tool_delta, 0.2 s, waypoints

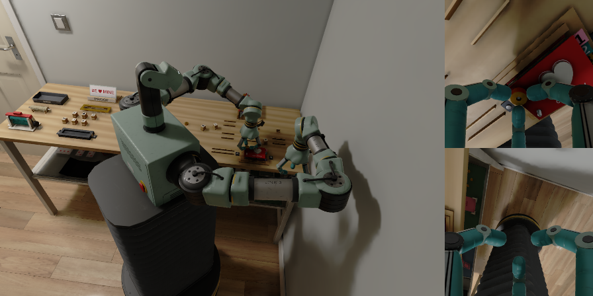R 322 825 730, 0 100 0, -34 0 -94, 36, tips 0 -26 133, 23 13 133, -22 13 133. L 174 955 1008, 0 100 0, 94 0 -33, 24, tips 0 20 132, 17 -10 133, -17 -10 132. Base. Camera 990, 3 69 72, 100 -5 0

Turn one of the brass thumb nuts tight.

R500500500500500500499t500500500i500500500m501500500 L500500500500500424500t500499500i500500500m500500500 B500500500
